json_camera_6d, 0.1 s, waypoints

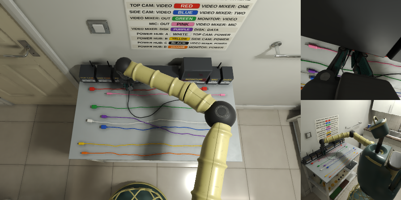R -122 -84 1169, 1 32 95, 100 1 -1, 17. Base. Camera 1119, 0 -33 -94
{"arm": {"position": [-0.122, -0.084, 1.169], "rotation": [0.016, -0.946, 0.324, 1.000, 0.013, -0.012], "gripper": 0.017}, "base": [0.000, 0.000, 0.000]}

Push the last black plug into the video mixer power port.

{"arm": {"position": [-0.121, -0.083, 1.153], "rotation": [0.008, -0.947, 0.322, 1.000, 0.005, -0.008], "gripper": 0.016}, "base": [0.000, 0.000, -0.001]}
